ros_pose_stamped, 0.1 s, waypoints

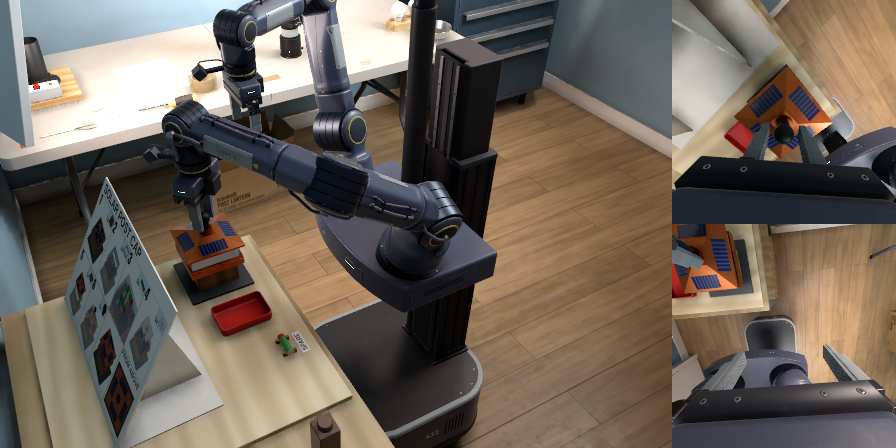R 329 -147 265, 0 0 -100, 0 -100 0, 110. L 496 12 173, 0 0 -100, -72 -69 0, 40. Base. Camera 731 1054 978, -36 -69 -62, -88 47 -1
right_pose: {position: {x: 0.3290, y: -0.1466, z: 0.2649}, orientation: {x: -1.000, y: 0.000, z: 0.001, w: 0.000}}
right_gripper: {position: 0.1100}
left_pose: {position: {x: 0.4964, y: 0.0124, z: 0.1728}, orientation: {x: 0.920, y: -0.391, z: 0.000, w: 0.002}}
left_gripper: {position: 0.0400}
base: {forward: 0.0000, left: 0.0000, turn_left: 0.000}

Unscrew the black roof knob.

right_pose: {position: {x: 0.3289, y: -0.1467, z: 0.2649}, orientation: {x: -1.000, y: 0.000, z: 0.000, w: 0.000}}
left_pose: {position: {x: 0.4965, y: 0.0128, z: 0.1719}, orientation: {x: 0.922, y: -0.386, z: 0.002, w: 0.004}}
left_gripper: {position: 0.0330}
base: {forward: -0.0003, left: 0.0000, turn_left: 0.000}
